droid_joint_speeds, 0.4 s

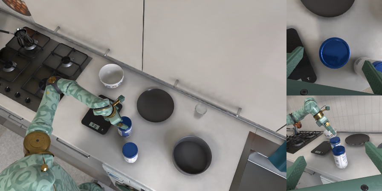R joints 26 33 5 128 -99 88 -56, 389 -145 314, 18 98 -11, 98 -18 1, 110. L joints 74 73 -58 128 -142 110 27, 436 326 198, 38 2 -93, 17 -98 5, 110. Torso joints 370. Camera 380 -177 1411, 15 43 -89, 96 -30 2

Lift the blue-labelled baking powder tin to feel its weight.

[0.00, 0.00, 0.00, 0.00, 0.00, 0.00, 0.00, 0.00, 0.16, -0.14, -0.36, -0.03, -0.17, 0.01, 0.13, 0.00, 0.001]
